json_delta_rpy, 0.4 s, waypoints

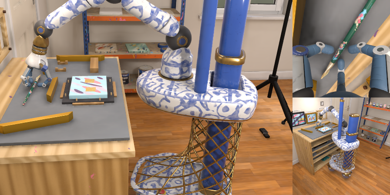R 648 227 817, 23 14 -96, 92 27 27, 35, tips 0 -26 131, 22 13 132, -22 12 132. Base. Camera -79 1377 1391, 17 -88 -43, -98 -21 3

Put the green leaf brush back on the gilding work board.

{"arm": {"position": {"x": -0.7, "y": -1.0, "z": -2.1}, "rotation": {"roll": 0.0, "pitch": -0.2, "yaw": -0.1}, "grip": 0.27, "thumb": {"thumb_x": 0.0, "thumb_y": -6.0, "thumb_z": 4.4}, "index": {"index_x": -1.2, "index_y": -0.2, "index_z": 0.5}, "middle": {"middle_x": 0.9, "middle_y": -0.4, "middle_z": 0.0}}, "base": {"forward": 0.1, "left": 0.0, "turn_left": 0.0}}
